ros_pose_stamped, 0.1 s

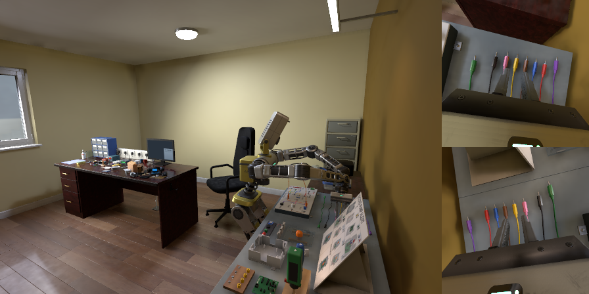R 542 -198 67, 0 -52 -85, -100 1 -1, 26. L 551 193 67, 1 52 -85, 100 -3 0, 25. Base. Camera 503 -1554 671, -46 87 -17, 89 46 -2
right_pose: {position: {x: 0.5425, y: -0.1984, z: 0.0675}, orientation: {x: 0.677, y: -0.683, z: 0.195, w: 0.191}}
right_gripper: {position: 0.0260}
left_pose: {position: {x: 0.5506, y: 0.1934, z: 0.0672}, orientation: {x: -0.691, y: -0.671, z: -0.193, w: 0.188}}
left_gripper: {position: 0.0253}
base: {forward: 0.0000, left: 0.0000, turn_left: 0.000}

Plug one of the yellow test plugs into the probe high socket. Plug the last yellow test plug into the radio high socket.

right_pose: {position: {x: 0.5427, y: -0.2077, z: 0.0549}, orientation: {x: 0.671, y: -0.676, z: 0.217, w: 0.216}}
right_gripper: {position: 0.0272}
left_pose: {position: {x: 0.5513, y: 0.2017, z: 0.0535}, orientation: {x: -0.682, y: -0.665, z: -0.218, w: 0.213}}
base: {forward: -0.0001, left: 0.0000, turn_left: 0.000}
